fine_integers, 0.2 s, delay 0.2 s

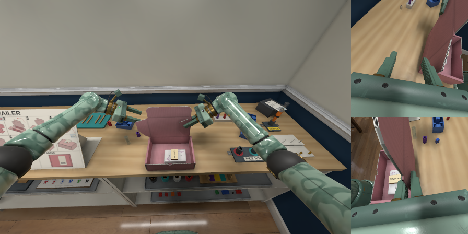R 541 -69 167, -8 81 -58, 100 10 1, 7. L 602 172 172, 16 -81 -57, -98 -18 -2, 55. Base. Head -2 43. Camera 146 -3 592, 73 -3 -68, -3 -100 0
54128,-6947,16660,-15549,-17199,-8063,683,60151,17189,17204,18042,-15233,9674,5465,0,0,0,-345,7522

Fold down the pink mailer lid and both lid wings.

54057,-6933,16704,-15542,-17210,-8080,0,55859,17132,16938,16675,-16380,9053,5465,-3,-6,0,-316,7521
